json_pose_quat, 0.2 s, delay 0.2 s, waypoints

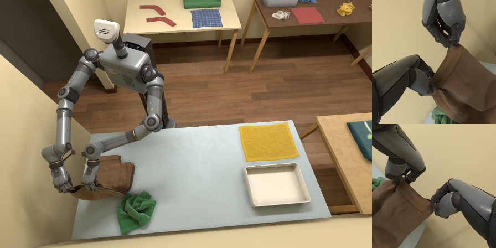R 820 44 300, 35 26 -90, 62 66 43, 0, tips 16 46 121, 24 54 124, 6 54 123, -13 49 121. L 768 147 276, 34 26 -90, -92 -12 -38, 1, tips 14 -35 124, 24 -51 125, 6 -55 127, -13 -48 121. Base. Camera 720 690 1329, -43 -18 -88, -37 93 0
{"right": {"position": [0.820, 0.044, 0.300], "rotation": [0.114, 0.367, 0.903, 0.190], "gripper": 0.000, "thumb": [0.016, 0.046, 0.121], "index": [0.024, 0.054, 0.124], "middle": [0.006, 0.054, 0.123], "ring": [-0.013, 0.049, 0.121]}, "left": {"position": [0.768, 0.147, 0.276], "rotation": [0.217, -0.747, 0.627, -0.048], "gripper": 0.001, "thumb": [0.014, -0.035, 0.124], "index": [0.024, -0.051, 0.125], "middle": [0.006, -0.055, 0.127], "ring": [-0.013, -0.048, 0.121]}, "base": [0.000, 0.000, 0.000]}

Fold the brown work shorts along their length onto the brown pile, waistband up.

{"right": {"position": [0.793, 0.024, 0.287], "rotation": [0.106, 0.367, 0.904, 0.190], "thumb": [0.021, 0.069, 0.108], "index": [0.022, 0.037, 0.116], "middle": [0.006, 0.048, 0.120]}, "left": {"position": [0.744, 0.129, 0.262], "rotation": [0.215, -0.748, 0.627, -0.041], "gripper": 0.000, "thumb": [0.021, -0.071, 0.107], "index": [0.022, -0.029, 0.114], "middle": [0.006, -0.040, 0.119]}}
